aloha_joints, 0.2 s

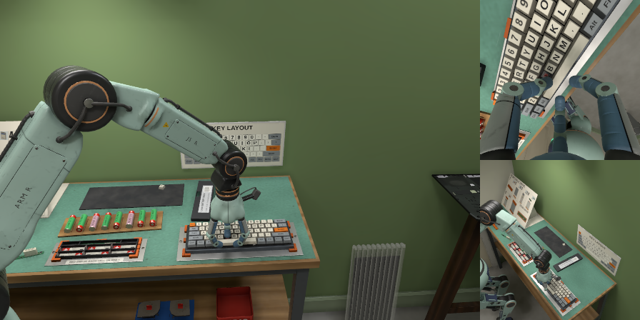R joints 47 29 96 11 49 115, 338 -378 48, 0 1 -100, -98 -21 0, 31, tips 0 -21 146, 21 13 147, -21 12 147. Torso joints 180. Base. Camera -371 -505 716, 86 11 -50, 14 -99 1
[0.818, 0.505, 1.672, 0.189, 0.848, 1.999, 0.22, 0.000, -0.021, 0.146, 0.021, 0.013, 0.147, -0.021, 0.012, 0.147, 0.180, 0.000, 0.000, 0.000]

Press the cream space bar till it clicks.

[0.819, 0.499, 1.670, 0.187, 0.857, 2.001, 0.23, 0.000, -0.024, 0.147, 0.022, 0.013, 0.147, -0.021, 0.012, 0.147, 0.180, 0.000, 0.000, 0.000]
